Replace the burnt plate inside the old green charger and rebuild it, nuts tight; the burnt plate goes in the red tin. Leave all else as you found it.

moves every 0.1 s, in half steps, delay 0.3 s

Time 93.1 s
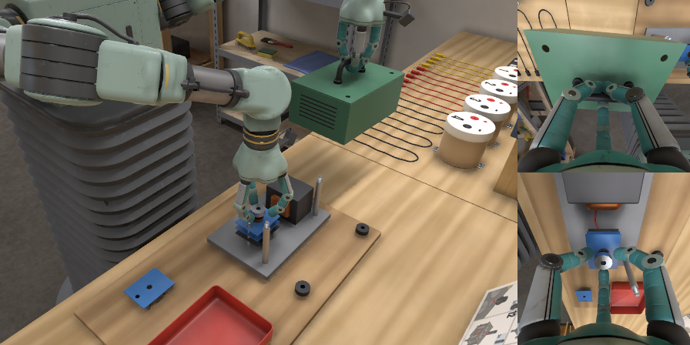C537 R503632399500600500515500401035t500474647i522513646m478513646e444549368 L552584459500600500484500401000t500504646i505495646m495496647e532537526

R496496500500640500500
R497498499500642500500
R497498499499642498500
R497498499499642498500
R496498500500640500500
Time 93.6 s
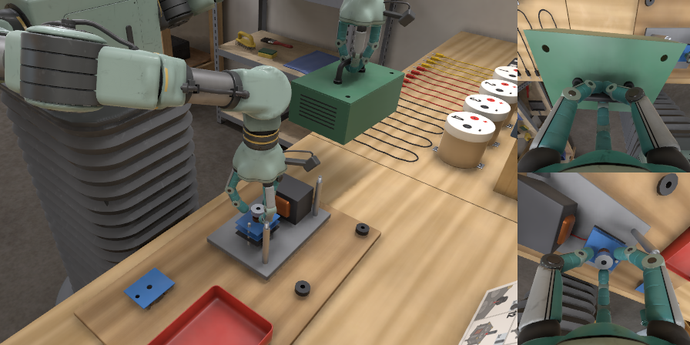C537 R503632399500600500430500429035t500474647i522513646m478513647e443550367 L552584459500600500484500401000t500504646i505495646m495496647e532537526

R496498500500640500500
R496498502500640500500
R496496502500640500500
R496496500500642500500
R496496500500642500500
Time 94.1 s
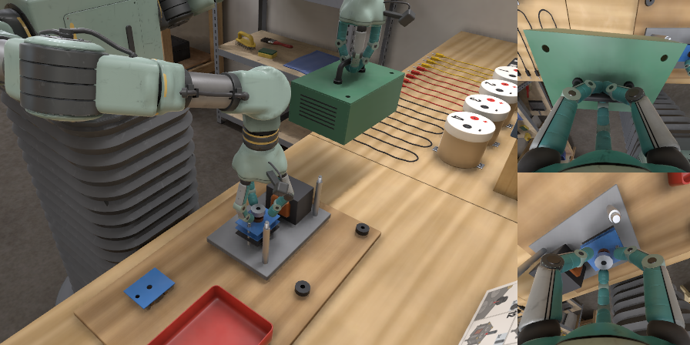C537 R503632399500600500406500535035t500474647i522513646m478513647e443553366 L552584459500600500484500401000t500504646i505495646m495496647e532537526

R496498500500642500500
R496498500500640500500
R497498499499640498500
R497498499500640500500
R497498499500642500500t500504500i497498500m504498500
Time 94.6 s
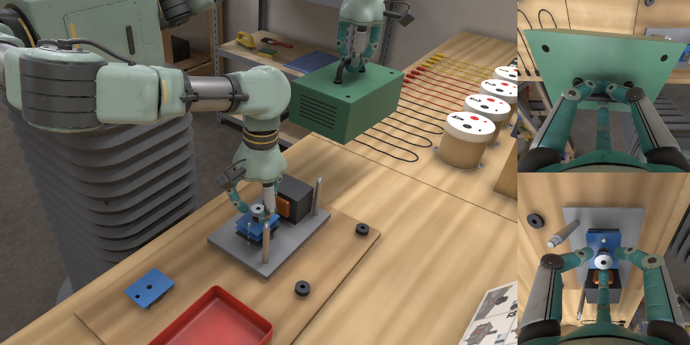C537 R503632399500600500483500599035t500474647i522513646m478513647e443556365 L552584459500600500484500401000t500504646i505495646m495496647e532537526

R497496499500642500500t500505500i496498500
R496496500500634500500t500505500i496498500m504498500
R496498500499596498500t500505500i496498500m504497500
R496498502500546500500t500505500i496498500m504497500
R498498501500482500500t500501500i496497500m501500500
